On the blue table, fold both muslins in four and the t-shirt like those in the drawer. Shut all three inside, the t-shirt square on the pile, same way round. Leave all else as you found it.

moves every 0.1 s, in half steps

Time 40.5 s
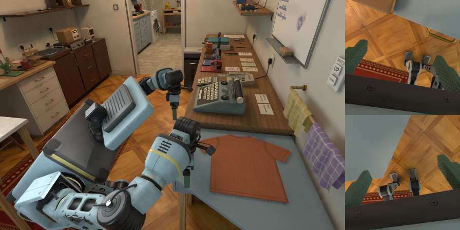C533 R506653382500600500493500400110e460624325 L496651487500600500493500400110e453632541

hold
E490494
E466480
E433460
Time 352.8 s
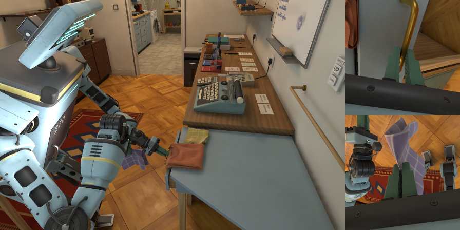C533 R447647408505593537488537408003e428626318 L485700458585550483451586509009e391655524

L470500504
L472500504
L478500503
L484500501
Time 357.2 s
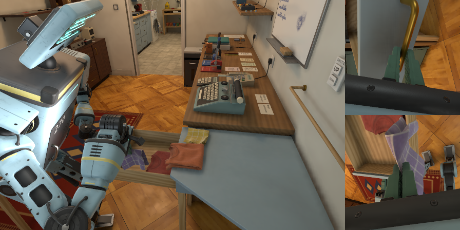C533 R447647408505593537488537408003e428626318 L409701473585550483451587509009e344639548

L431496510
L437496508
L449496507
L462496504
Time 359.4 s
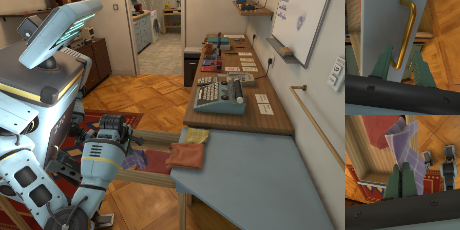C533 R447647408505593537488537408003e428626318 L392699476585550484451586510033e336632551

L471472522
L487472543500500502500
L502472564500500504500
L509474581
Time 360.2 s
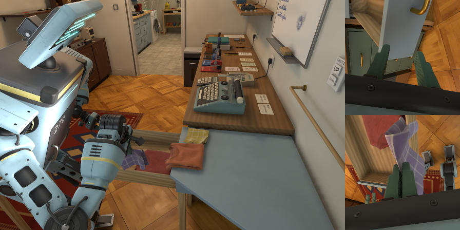C533 R447647408505593537488537408003e428626318 L391686503582555483446584510041e350603569

L528462566501498508507
L530464560501498508500
L531466554503500508500
L525472542
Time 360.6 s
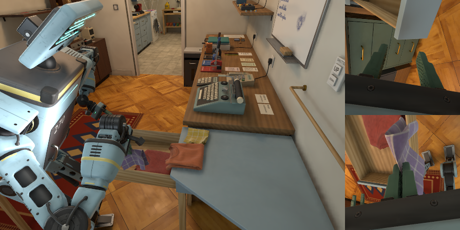C533 R447647408505593537488537408003e428626318 L398677517578560484441580512048e364584573

L518478529502500504500
L509488515
L504496504
hold
hold
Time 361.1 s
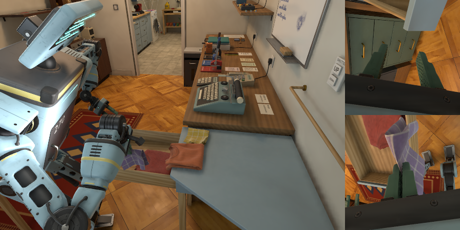C533 R447647408505593537488537408003e428626318 L400674521577562485439579512048e368578572

hold
hold
L516500499
R498500502 L534498496500500502500
R498500502500502500500 L551498491500500504500
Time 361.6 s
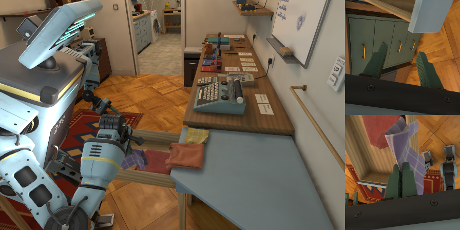C533 R447647408505593537488537408003e428626318 L405674520577563485439578512048e369577572

R496500504 L563498490502500506500
R496502508500502500500 L573496489501500508500
R495502510500502500500 L579494485501500508500
R495502512500504500500 L579496483502500506500
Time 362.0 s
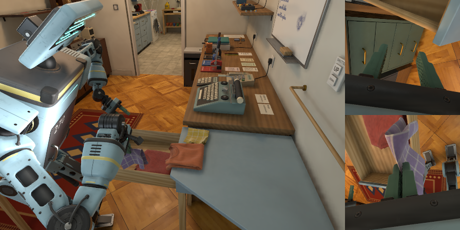C533 R446647409505593537486537408003e428627320 L422673517573567486434574513048e369577572

R493502516 L577496483502500506508
R493502518500502500500 L577494483502500506500
R493502518500502500500 L577492481502500506500
R493502520500502500500 L575494481501500508500
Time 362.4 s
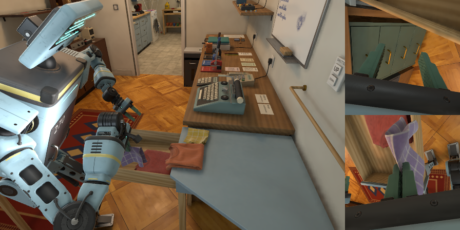C533 R444648413506593537484537409003e429628323 L439672512570570487431571514056e365588573

R493504522500502500500 L575494479500500508500
R493504522500504500500 L576492477500500506500e501602480
R493504522 L576492475502500506500
R492504526 L578492471502502506500
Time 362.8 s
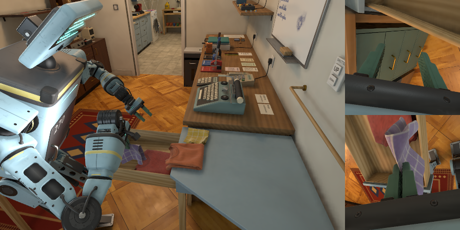C533 R443649418507593536482537409003e431630328 L456670507566574487427567514056e365610568

R490504529 L578492469502504506500
R490504535 L584490465502504506500
R487506541 L589488459502502506507
R487508547 L593486456502502506500
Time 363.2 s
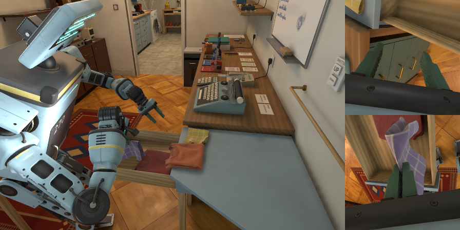C533 R440650427507593536482537409003e434632336 L475668499562577486424563516063e381627558

R487508551502500500500 L593484452502502504500
R484508557 L593484450502502504500
R484510561 L591484450502504504500
R484510563e510504563 L587484451502504504500
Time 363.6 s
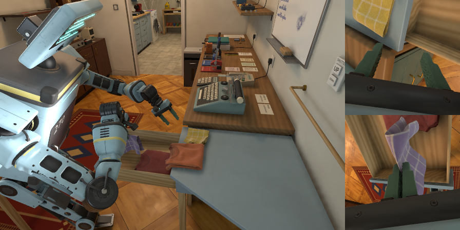C533 R437652440507593537482537409003e435635349 L496664487558580486422560519063e402634544

R486510565e508502563 L583484453502502504500
R486512567e504504564 L577484455502502504500
R486514567e500504562 L571486456502502504500
R488514567 L562488462502502504500
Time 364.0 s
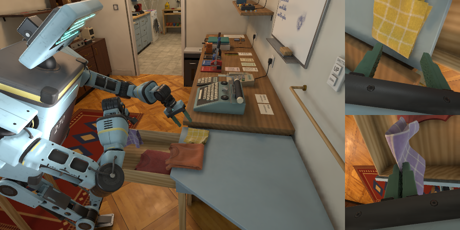C533 R434655455507593537482537409003e437636363 L513661477555582486420557521063e419633530

R492516566 L552490469502502504500
R494518564 L538494476500502504500
R494520564 L527494482500502504506
R496522562 L517496491502502504500
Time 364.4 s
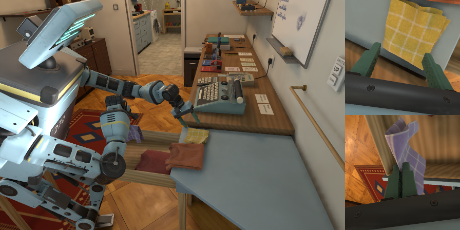C533 R433659469507593537482537409003e435636376 L520660472551584485419554523069e427629521

R498528558 L506498496
R501540556e487498541
R501550556e486500539
R501556554
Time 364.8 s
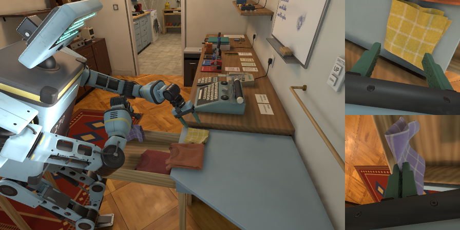C533 R433669482507593536482537409003e432636386 L521659472551585485419553524069e428628520

R501556548
R502546540
R502534528
R501518514
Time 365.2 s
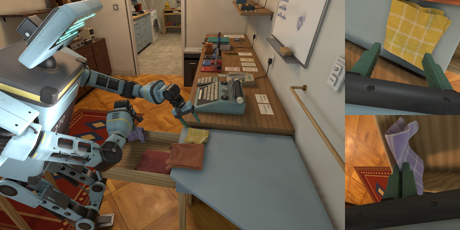C533 R434678490507593537482537409003e428638393 L521659472551585485419553524069e428628520

hold
hold
hold
hold
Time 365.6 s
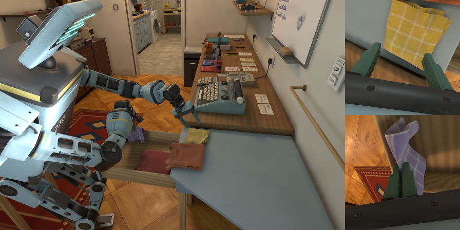C533 R434678490507593537482538409003e427638393 L521659472551585485419553524069e428628520

hold
hold
hold
R500506508502500498500
R501510516506500498500
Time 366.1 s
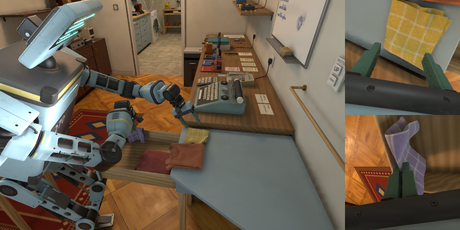C533 R434679491507592538482538409003e427638393 L521659472551585485419553524069e428628520

R501514522510500499500
R499518522512500499500
R499522520514500497500
R499522514514500497500
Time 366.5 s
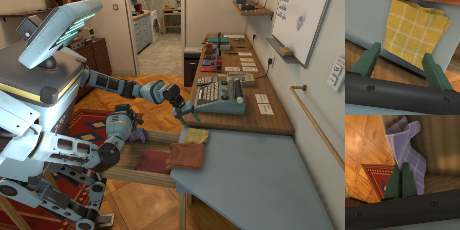C533 R434683495509589545483546413003e424641393 L521660472551585485419553524069e428628520

R498524504510500499500
R496526494506500498500e497512482
R497524486
R497522480
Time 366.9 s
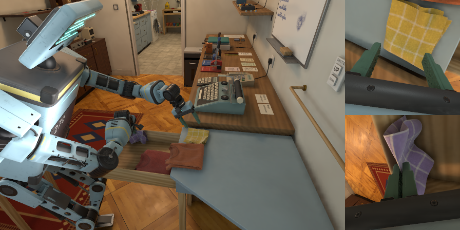C533 R433688495510586550483551416003e423644390 L521660472551585485419553524069e428628520

R496520476
R494516476
R496514474
R496514472
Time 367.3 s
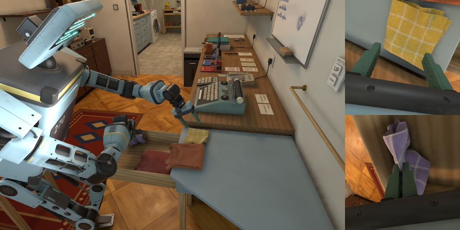C533 R432692489510586550483551416003e422647384 L521659472551585485419553524069e428628520

R494514472
R494514472
R494514472
R494516472e502504472
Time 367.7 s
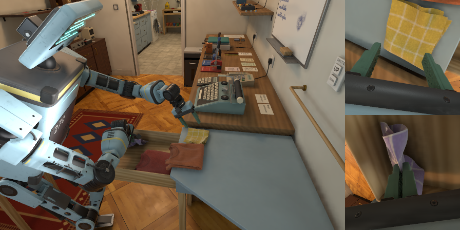C533 R431695483510586550483551416003e421649378 L521659472551585485419553524069e428628520

R496516474
R498518476
R496520476498500502500
R494520476
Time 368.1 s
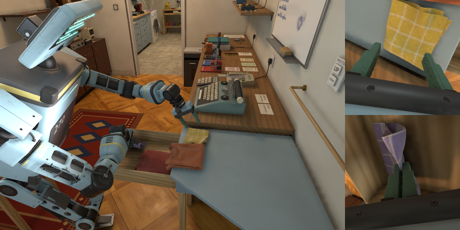C533 R430699477510586550483551415003e421650372 L521660472551585485419553524069e428628520

R496520476
R496520476
R495520480
R495520482
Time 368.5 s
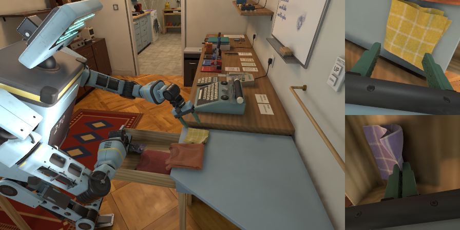C533 R429704472509586549483550415003e419652367 L521660472551585485419553524069e428628520

R497516486
R499514488
R499510492
hold
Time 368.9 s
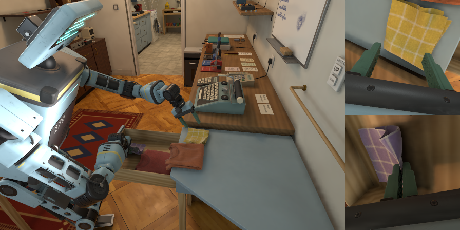C533 R428706470510586550483551416004e418653365 L521659472551585485419553524069e428628520

R500506498496500500500
hold
hold
R500502496498500502510
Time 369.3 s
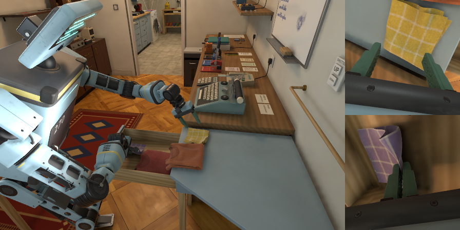C533 R428706470510586550483551415004e418653365 L521659472551585485419553524069e428628520

R498498494498500502511
R500494496
R500492496500500500507
R500494496e508494495
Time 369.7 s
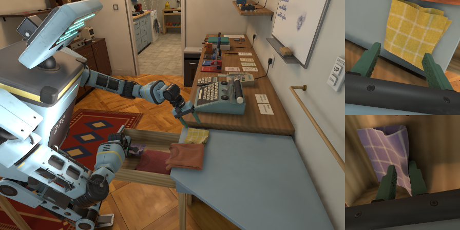C533 R428705468509587549483550415022e419653364 L521659472551585485419553524069e428628520

R498494496
hold
hold
hold
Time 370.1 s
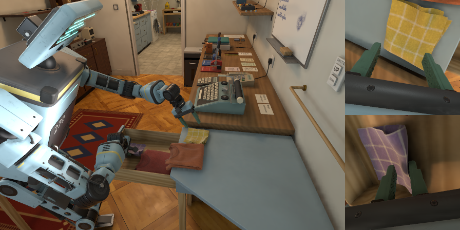C533 R428704468509587549483550415022e419652364 L521659472551585485419553524069e428628520

R499496488
R496492476
R494484468
R494476464498500500500
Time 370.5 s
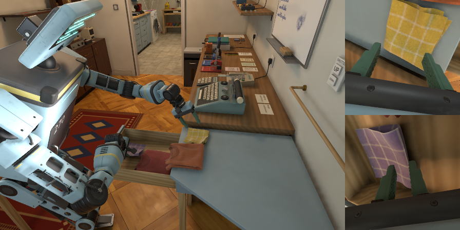C533 R427701462509587549483550415022e419652359 L521659472551585485419553524069e428628520

R494462466496500500500
R496452470496500500508e519484477
R498448470494500502500
R500450470492500501500
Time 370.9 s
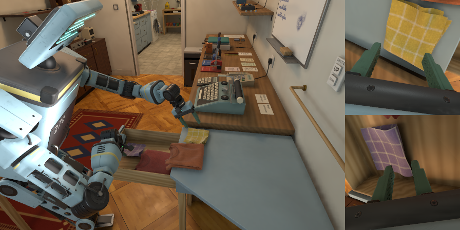C533 R426691455509588546483547413030e423649353 L521660472551585485419553524069e428628520

R504450470494500502500
R506448470494500502508
R506452472494500502500
R507456476494500502500e522478493
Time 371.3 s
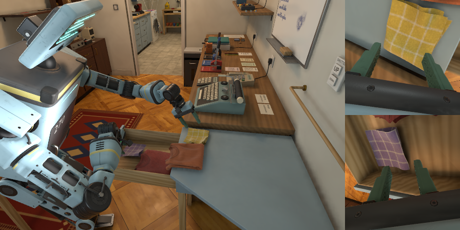C533 R427680449508590542482543411038e426645350 L521659472551585485419553524069e428628520

R507464482e520480495
R505474488496500500500
R502488494
R500496500500500502503
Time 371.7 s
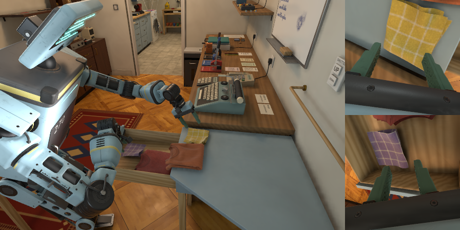C533 R428675447508591540482541410038e429642350 L521660472551585485419553524069e428628520

R500500500
R500500498500500500500
hold
R500500500
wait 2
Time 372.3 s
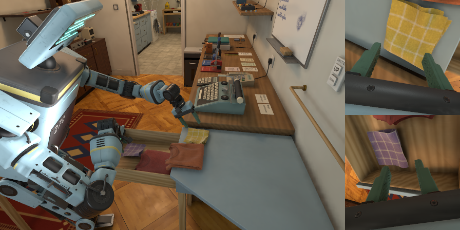C533 R428675446508591540482541410041e429642349 L521659472551585485419553524069e428628520

R506496494496496496500 L494500500498500500500
R511492489493492492500 L486498501498500498500
R517488483489488489500 L478498501496500496500
R521486477485486487506 L472498500496500494500
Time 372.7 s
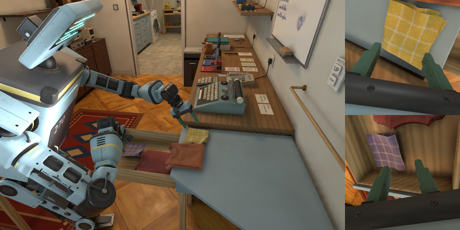C533 R430673444510593536489537408041e432640349 L518659472552584484419555523069e426630522

R526484476483484483500 L470498500496500494500
R526484474483484481500 L468496498494500494500
R526484474483482481500 L468498496494500494500
R526486474481482483507 L468498496496500494500
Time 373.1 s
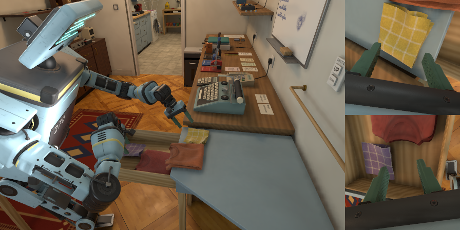C533 R436669438520595525506525403047e437633349 L511659472557580481422560521069e420633527

R528488476481482483500 L470498496496500494500
R528488476481482481500 L470498496494500494500
R528490476483484481500e522466499 L472498494494500494500
R527490480483484481506e520466501 L472498494496502494507
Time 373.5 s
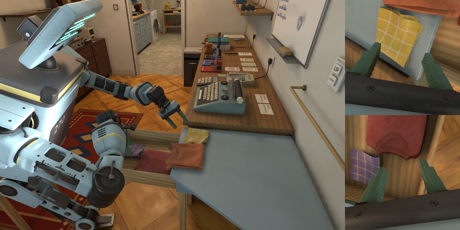C533 R442667433530594516522509403054e442626349 L504658471561577479426564518069e414636531

R529490480481482481500 L474498494496500494500
R529492482481482481500 L476498493494500494500
R527494484481482483500 L476500493494500494500
R527494486483482483506 L478498493494500494500
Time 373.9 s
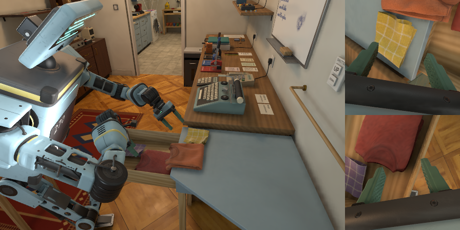C533 R448665428542591507535491407060e445620350 L499658469564573476429568516076e409638534

R527494488483482481500 L481498491496500494500
R529496490481482481500 L483500491496500494500
R529496492481482481500 L485498491495500492500
R526496494483484483500 L485500491494500494500
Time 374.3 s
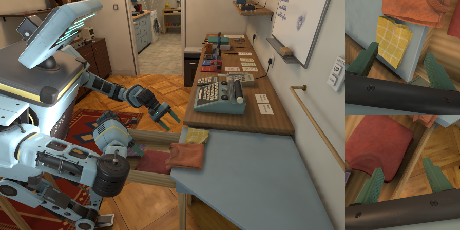C533 R455664426554584502545473415066e448615351 L495657467568568473433573514076e405640535

R526496496481484483500 L489498491497500492500
R528498498479482483508e513472517 L491500491499500492500
R528502498479484485500 L489504489499500492500
R526502498479484485500 L489508487499500490500
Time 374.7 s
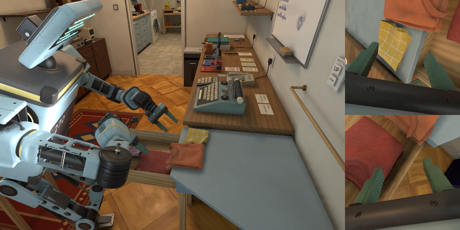C533 R461664425564577497551454427066e450610355 L492658465572563472437577512076e401643535

R526504498479484485500 L491510485499500490500
R526506496479484485500 L489512485499500492500
R528508498479482485500 L489516483499500492500
R526510498479482487500 L491518481497502490506
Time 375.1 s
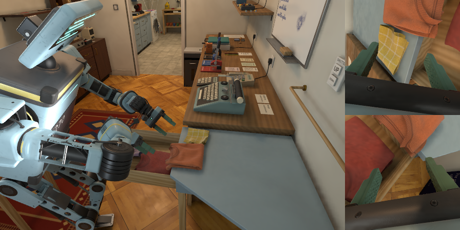C533 R467665424573568494553437443074e452607358 L490660462576558471443581511076e397646534

R526512498479484487500 L491520481497500490500
R526512500479484485507e505486522 L491522481499500490500
R526514500477484485500 L491524479499500492500
R526516500477484485500 L493524480499500492500
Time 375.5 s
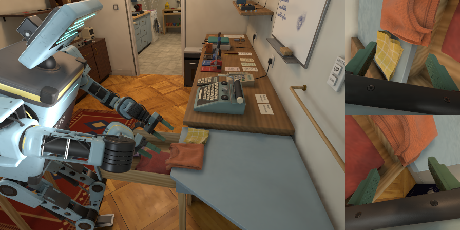C533 R473668424581558492551423462081e452604362 L488665458580552470449585510082e392651530

R526516500479484485500 L495524478499500490500
R524518499481484485500 L495528478499500490500
R522518499481484487500 L495526478499500492500
R520518499481486489504 L495524482499500492503
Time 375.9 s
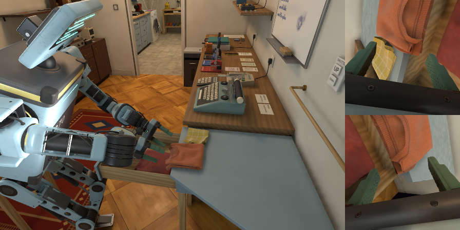C533 R478672424588547494545413481081e452604366 L487671453584546469455589509082e388655525

R518514501485488491500 L497518484498500494500
R512512501490492493500 L499514490498500496500
R506506500494496496500 L500508494
R502502500498498498500 L500502498
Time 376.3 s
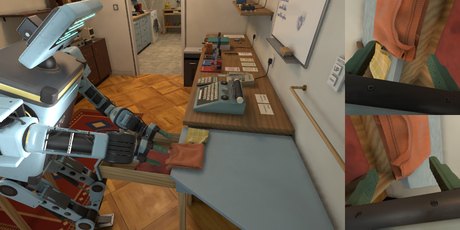C533 R481674424591542496542409492085e452605368 L486674450585542469458590508085e385657522

R500500500
Re502494504
hold
hold
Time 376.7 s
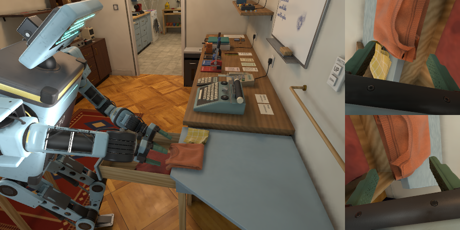C533 R481674424591542496541409492085e452604369 L486674450585542469458590508085e386657522

hold
R506502498 L506504500
R514506499 L514506499
R522512497e497512486 L522510495
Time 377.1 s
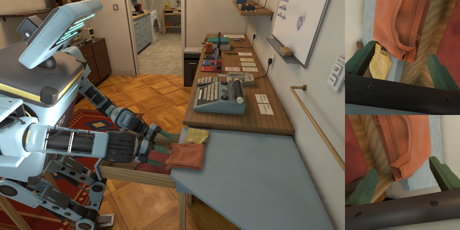C533 R483675424591542496541409492085e452604369 L489675450585542469458591508085e387657522

R528514494e494524476 L528514494
R530516494e494528472 L531516492
R530516494e494526476 L530514494
R530514494e495516484 L530514494
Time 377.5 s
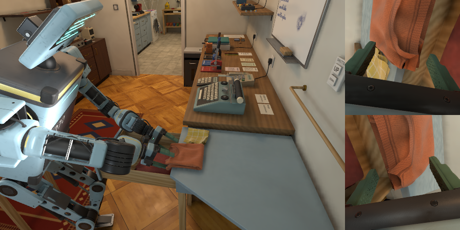C533 R490678422591542496541409492085e451610363 L495678449585542469458590508085e391657518

R530512494 L530512494
R524512496 L522514495
R516508497 L516508497
R508504499 L508502499
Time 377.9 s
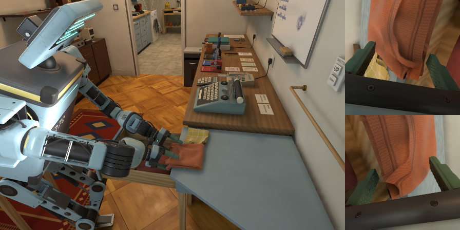C533 R495680421591542496541409492085e450611362 L500680448585542469458591508085e395657515

hold
hold
R496498500500500500491 L498500502500500500490
R496496500500500500481 L496498502500500500480
R496496502 L496496502
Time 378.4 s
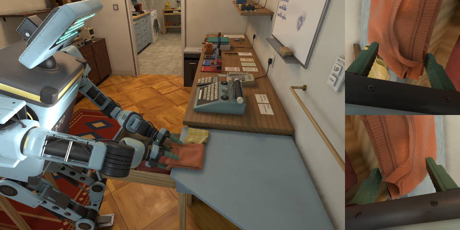C533 R495680421591542496541409492067e450611362 L500680448585542469458590508069e395657516

R496496502500500500489 L496496502500500500487
R496498502 L496498500
R496496500500500500490 L496498500500500500490
R496496500 L496496500
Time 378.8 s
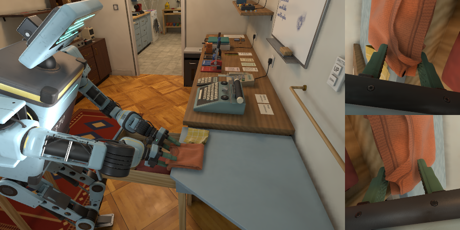C533 R494679422591542496541409492046e451611362 L499680448585542469458590508046e394657516

R496496500500500500490 L496496502500500498490
R496498502 L496496502
R496496502500500500492 L494496502500500500490
R494496502
